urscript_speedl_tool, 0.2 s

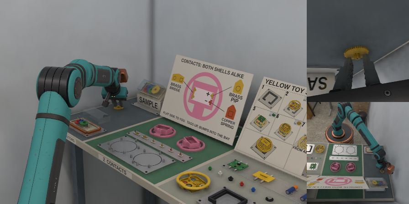R -160 692 1889, 12 78 62, -98 0 18, 20. Camera 1513, 0 34 94, 100 -1 0

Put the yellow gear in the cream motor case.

speedl(in_tool([0.006, 0.000, 0.005, 0.00, 0.00, 0.00]), a=5)
rq_move(209)
